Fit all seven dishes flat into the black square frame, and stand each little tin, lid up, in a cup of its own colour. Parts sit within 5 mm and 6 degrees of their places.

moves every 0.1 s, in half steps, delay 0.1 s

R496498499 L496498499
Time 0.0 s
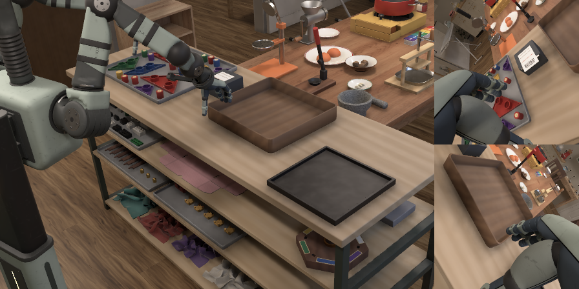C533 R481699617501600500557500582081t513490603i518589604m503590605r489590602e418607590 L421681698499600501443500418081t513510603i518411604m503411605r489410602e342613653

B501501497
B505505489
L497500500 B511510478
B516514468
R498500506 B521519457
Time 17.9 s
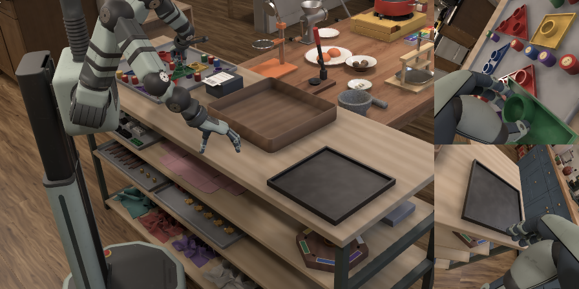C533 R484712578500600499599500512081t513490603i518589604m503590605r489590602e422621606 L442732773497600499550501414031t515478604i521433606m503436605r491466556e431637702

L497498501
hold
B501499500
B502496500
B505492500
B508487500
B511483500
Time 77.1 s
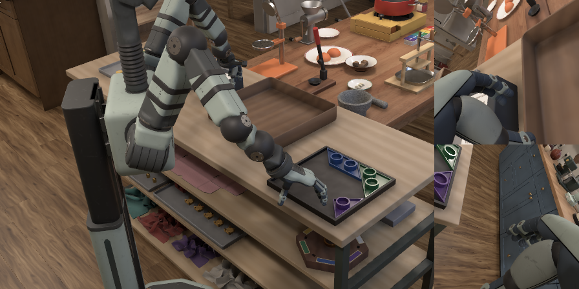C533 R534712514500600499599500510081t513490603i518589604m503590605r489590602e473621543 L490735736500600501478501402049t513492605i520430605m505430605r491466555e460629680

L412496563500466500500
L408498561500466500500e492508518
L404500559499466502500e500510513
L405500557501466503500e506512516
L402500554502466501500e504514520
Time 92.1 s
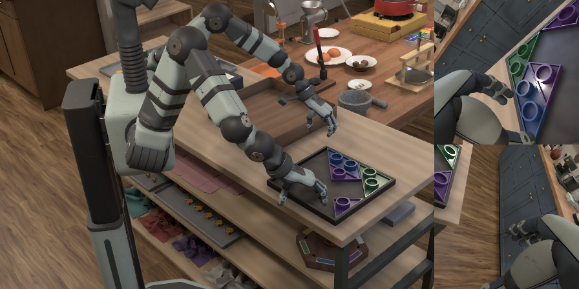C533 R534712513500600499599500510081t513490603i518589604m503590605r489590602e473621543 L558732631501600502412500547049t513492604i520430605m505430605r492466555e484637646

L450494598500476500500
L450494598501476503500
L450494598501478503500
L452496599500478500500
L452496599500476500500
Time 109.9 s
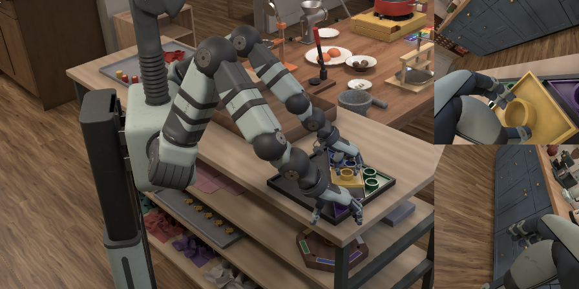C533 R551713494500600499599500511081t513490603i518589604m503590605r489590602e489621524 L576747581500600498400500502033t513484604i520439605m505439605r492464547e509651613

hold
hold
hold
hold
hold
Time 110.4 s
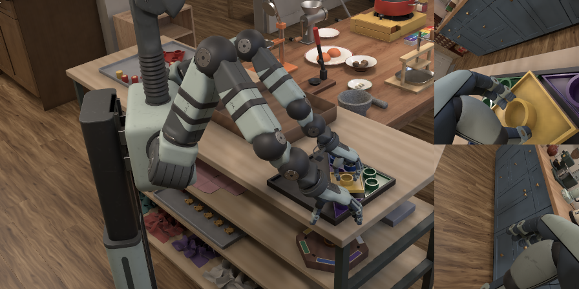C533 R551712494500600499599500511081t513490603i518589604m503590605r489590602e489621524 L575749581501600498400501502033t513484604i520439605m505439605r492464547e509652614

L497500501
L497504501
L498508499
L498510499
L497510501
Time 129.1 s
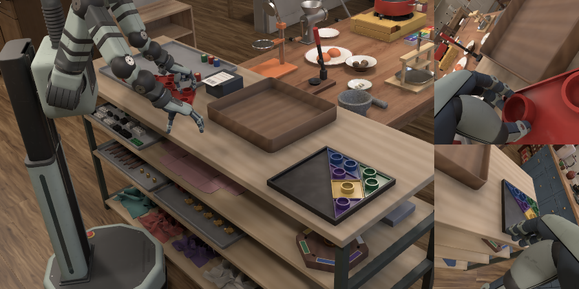C533 R457712609500600499599500511081t513490603i518589604m503590605r489590602e396621638 L450732715503600498409502459031t515479605i521434605m502438604r492466556e394628728

hold
L497498505
L497498507
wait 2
L497498501
hold
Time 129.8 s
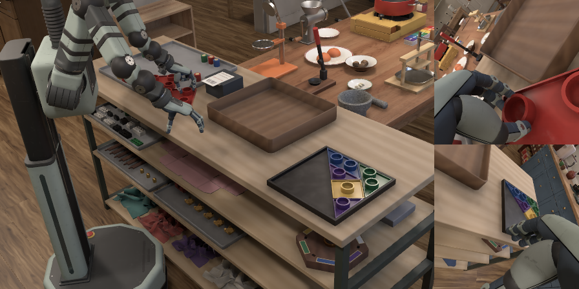C533 R457712609500600499599500511081t513490603i518589604m503590605r489590602e396621638 L450732715503600498409502459031t515479605i521434605m502438604r492466556e394628728

B501498500
B505493500
B509487500
B512482500
B515477500
B520471500
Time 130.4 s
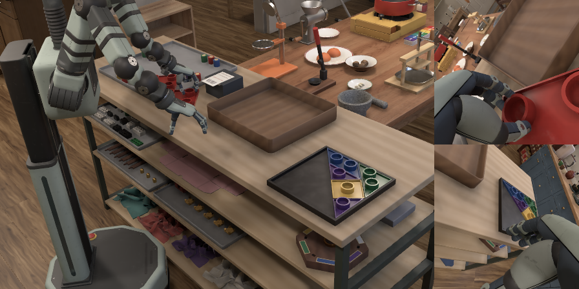C533 R462712604500600499599500511081t513490603i518589604m503590605r489590602e402621631 L454733710503600498409502459031t515479605i521434605m502438604r492466556e400628721

B523466500
B526461500
B528457501
B531453501
B533451500
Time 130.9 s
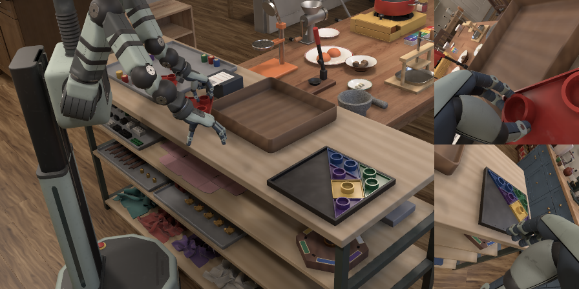C533 R480712582500600499599500511081t513490603i518589604m503590605r489590602e418621611 L472733689503600498409502459031t515479605i521434605m502438604r492466556e416628701

B536447500
B537445500
B539442500
B539441500
B539440500
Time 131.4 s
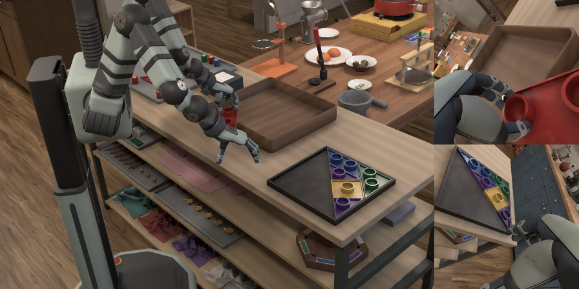C533 R504712554500600499599500511081t513490603i518589604m503590605r489590602e442621583 L496733660503600498409502459031t515479605i521434605m502438604r492466556e440628673

B540440500
B540441501
B540441501
B538443500
B537444500
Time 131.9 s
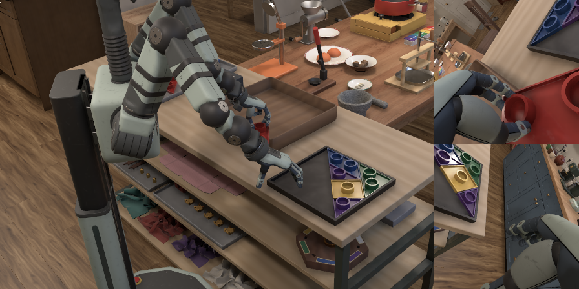C533 R530713524500600499599500511081t513490603i518589604m503590605r489590602e467621553 L521733630503600498409502459031t515479605i521434605m502438604r492466556e465628643

B536446500
B534450500
B531453500
B529456501
B527460501
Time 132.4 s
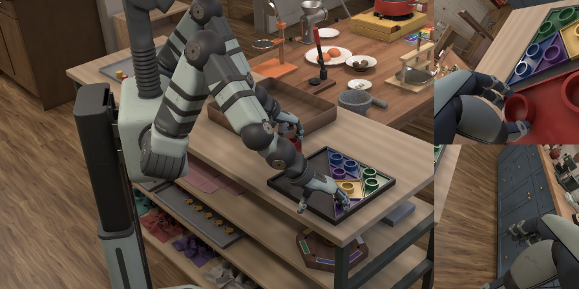C533 R551713499500600499599500512081t513490603i518589604m503590605r489590602e488621529 L542733605503600498409502459031t515479605i521434605m502438604r492466556e486627619

B523465500
B520470500
B517475500
B514480500
B510486500
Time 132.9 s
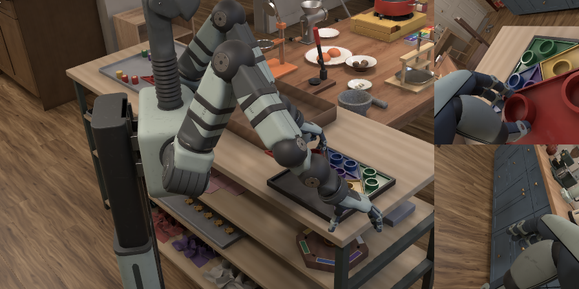C533 R563712485500600499599500512081t513490603i518589604m503590605r489590602e501621514 L555732591503600498409502458031t515479605i521434605m502438604r492466556e498627604

B505492500
hold
hold
hold
hold
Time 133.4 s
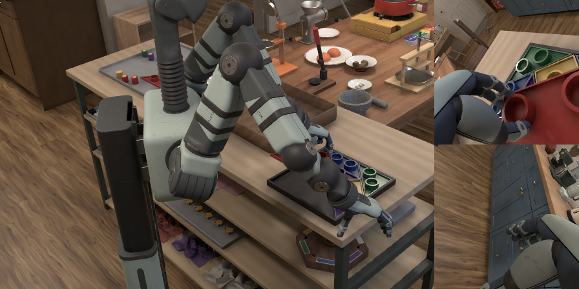C533 R564712483500600499599500512081t513490603i518589604m503590605r489590602e502621512 L556732590503600498409502458031t515479605i521434605m502438604r492466556e500627602

hold
L500520496
L499542493497500501500e539532497
L497556492e554546504
L497560492496500503500e552548498
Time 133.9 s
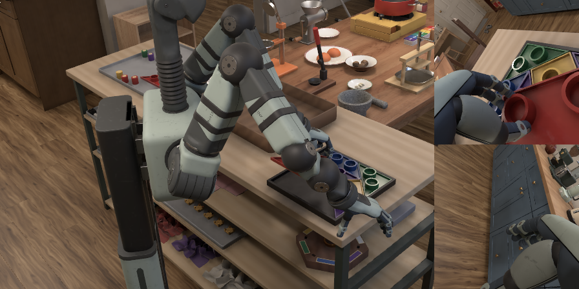C533 R564712483500600499599500512081t513490603i518589604m503590605r489590602e502621512 L556740588503600497409501458031t515479605i521434605m502438604r492466556e507633602

L498554495e545546499
L498538499e538540509
L497518501e522524510
L496504503e508510506
Le503504504
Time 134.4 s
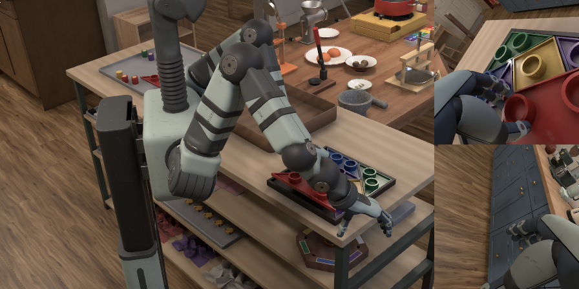C533 R564712483500600499599500512081t513490603i518589604m503590605r489590602e502621512 L556750587502600496409500459031t515479605i521434605m502438604r492466556e514641602

hold
hold
L497502501
L497508501
L496510503
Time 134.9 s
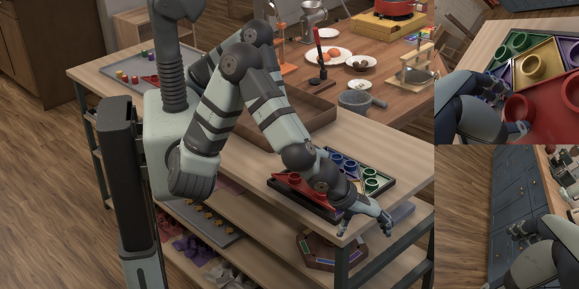C533 R564712483500600499599500512081t513490603i518589604m503590605r489590602e502621512 L556750587502600496409500459031t515479605i521434605m502438604r492466556e515642602

L496508503499500497500
L496508500
L497510501500500500500
L499510502e511514505
L496510503e512516508
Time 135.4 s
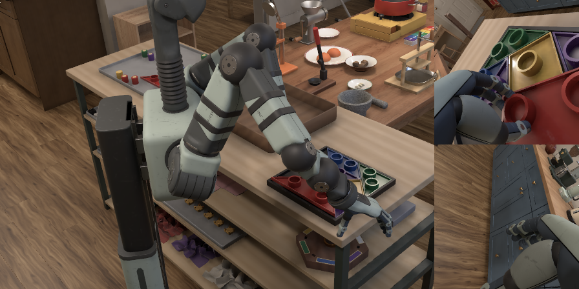C533 R564712483500600499599500512081t513490603i518589604m503590605r489590602e502621512 L556754587502600496409501459031t515479605i521434605m502438604r492466556e517644601

L497508501e512514508
L496508498e512516508
L497506496e512516508
L498504499
hold
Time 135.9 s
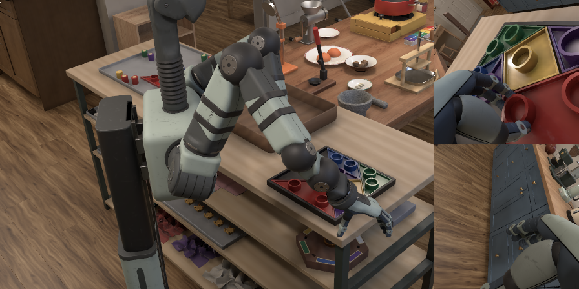C533 R564712483500600499599500512081t513490603i518589604m503590605r489590602e502620512 L556756586502600496409500459031t515479605i521434605m502438604r492466556e519648603

L497500501
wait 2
Lt501481495i499510499m501508498
L497498501t500495499i500502500m500502500
L497496501t500501500i500499500m500499500
L497496501
L499494502i500499500m500499500
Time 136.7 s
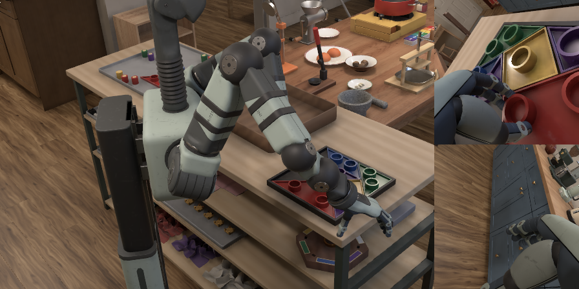C533 R564712483500600499599500512081t513490603i518589604m503590605r489590602e502621512 L556756586502600496409500459035t515482605i521432606m502437605r492466556e519648603

L499492502t500500499i500499500
L497482501t500503500i500496500m500497500
L496468503t499510499i500493500m501492500
L496446503t498511500i499494500m502492501
L497428510t498507500i499497500
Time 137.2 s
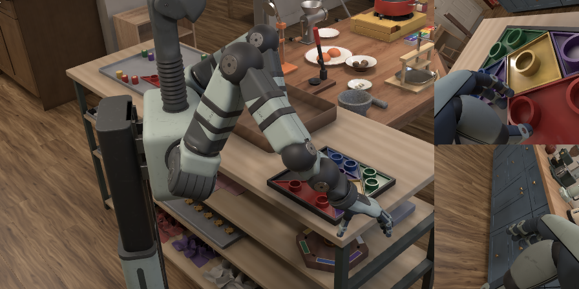C533 R564712483500600499599500512081t513490603i518589604m503590605r489590602e502621512 L556751586502600496409500459045t515487605i521427606m503431605r492466556e516642605

L500418533500498500500i499501500m502499500
L499422562500496500500i500502500m501501500
L500448589500496500500t499500500i500503500
L499474604500496500500i500503500
L498488610502494501500
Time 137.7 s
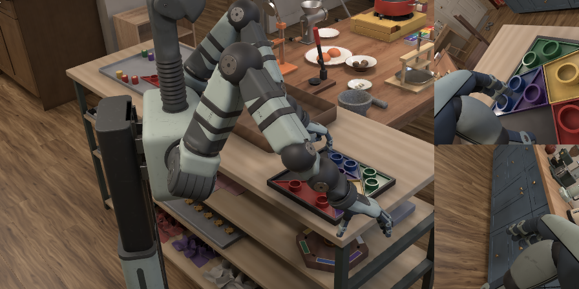C533 R564712483500600499599500512081t513490603i518589604m503590605r489590602e502621512 L556733601503600496410500456051t513492605i520428606m505429605r492466556e504630624

L496492611503494499500e470504594
L491492611501494498500
L485494610500492500500
L482494611502492501500
L479494609502494501500
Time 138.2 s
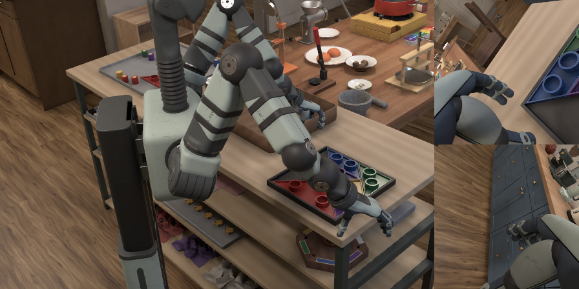C533 R564712483500600499599500512081t513490603i518589604m503590605r489590602e502621512 L554731635503600497413501450050t513492605i520429606m505429605r492466556e493632650

L478492607503494499500
L474494605503494499500
L469496605502494501500
L465496601502494501500e426536562
L471496575501494498500
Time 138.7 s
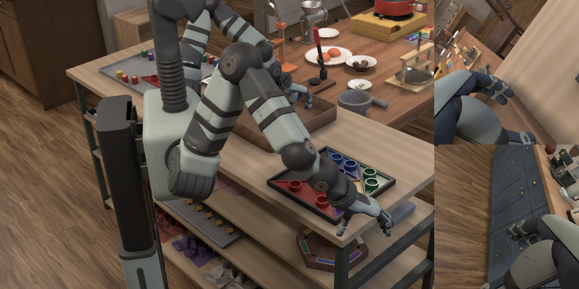C533 R564712483500600499599500512081t513490603i518589604m503590605r489590602e502621512 L548730661503600498416501446050t513492605i520429606m505429605r492466556e473639669

L478498550
L485502535502498501500e488486492
L484502532e519436438
L484496534502496501500e516440439
L473494551e504464460
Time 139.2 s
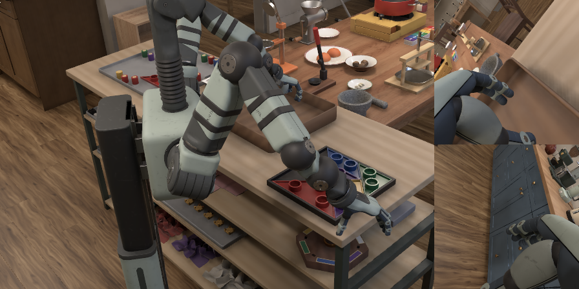C533 R564712484500600499599500512081t513490603i518589604m503590605r489590602e502621512 L543730675503600499417502444050t513492605i520429606m505429605r492466556e470633664

L458498578500494500500e499474471
L445498596501492498500e500480478
L441500596500492500500e500492491
L441502591500494500500e506500496
L437502590502494501500e516504499
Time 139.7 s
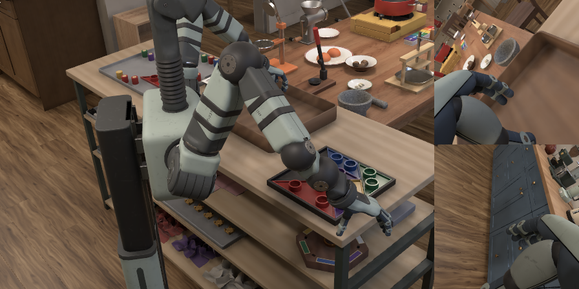C533 R564712484500600499599500512081t513490603i518589604m503590605r489590602e502621512 L529730700503600499421502438050t513492605i520429606m505429605r492466556e469629659

L432502587502494501500e521508503
L426502584502492501500e523514511
L423504583501492498500e524520518
L422504580501492498500e523528526
L420506575502494501500e518534531
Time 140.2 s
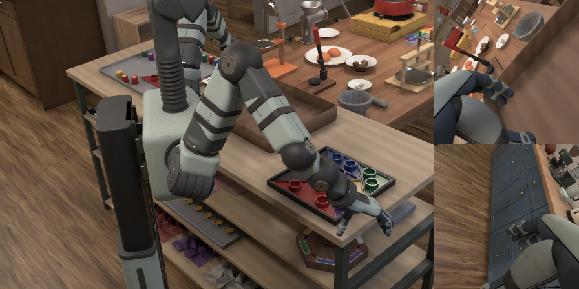C533 R564712484500600499599500512081t513490603i518589604m503590605r489590602e502621512 L511730721503600501425503434050t513492605i520429606m505429605r492466556e475633663

L419504572502494501500e511540536
L415504570501494498500e498544541
L413504567501492498500e484546543
L409506565502492501500e470546543
L407506564502494501500e461550544
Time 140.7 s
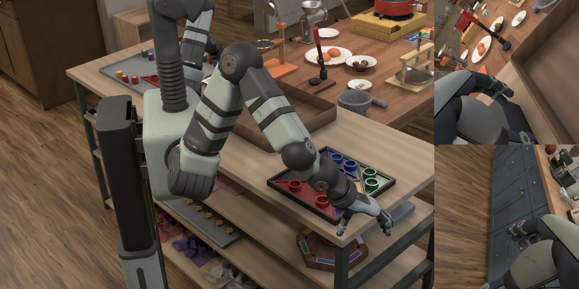C533 R564712484500600499599500512081t513490603i518589604m503590605r489590602e502621512 L489732741502600501429503429050t513492605i520429606m505429605r492466556e472645674

L414506554503494499500e463552540
L426506544e467550533
L442506534502496501500e470542526
R499500497 L456506523e477536520
L472502513e487526514
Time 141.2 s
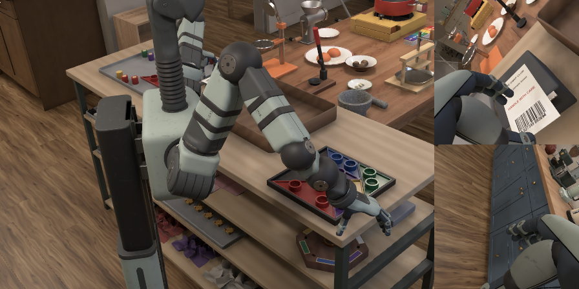C533 R564712484500600499599500512081t513490603i518589604m503590605r489590602e503621512 L469734755502600502432503426050t513492605i520429606m505429605r492466556e463657682

L487500505
hold
hold
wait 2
L497498496
L498496495
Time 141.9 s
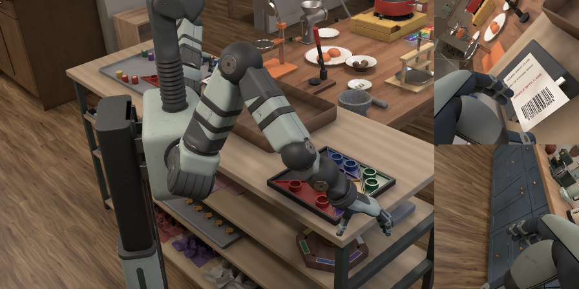C533 R564712484500600499599500512081t513490603i518589604m503590605r489590602e503621512 L467734756502600503433503426050t513492605i520429606m505429605r492466556e463659683

hold
hold
hold
B498503500
B492511500
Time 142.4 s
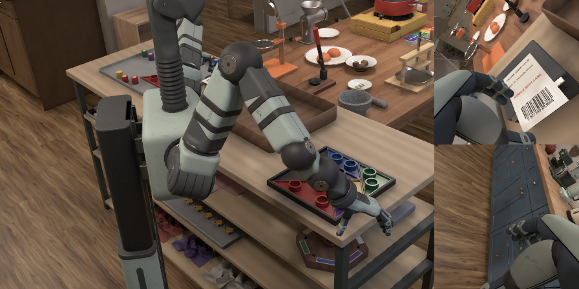C533 R564712484500600499599500512081t513490603i518589604m503590605r489590602e502621512 L467734756502600503433503426050t513492605i520429606m505429605r492466556e463659683

B485522500
B479532500
B473540500
B468546500
B466550499
